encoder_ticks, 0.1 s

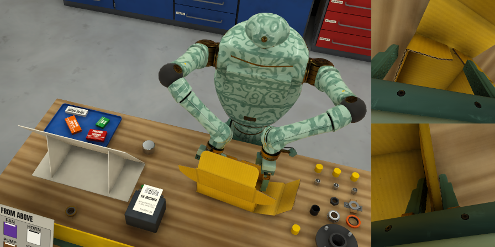R joints 124 18 -129 103 -124 77 -111, 557 -140 27, 39 -23 -89, -11 -97 20, 22. L joints 121 24 -113 96 -103 84 -41, 535 96 80, 11 -1 -99, 99 10 11, 108. Torso joints 252. Base. Camera 1459 7 1359, -65 -16 -75, -25 97 1
3454,2253,581,3225,637,2928,790,22,3424,2318,762,3140,872,3004,1585,108,252,0,0,2048

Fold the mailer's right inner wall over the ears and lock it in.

3463,2244,574,3232,628,2941,802,16,3425,2317,762,3139,872,3005,1585,108,252,0,0,2048
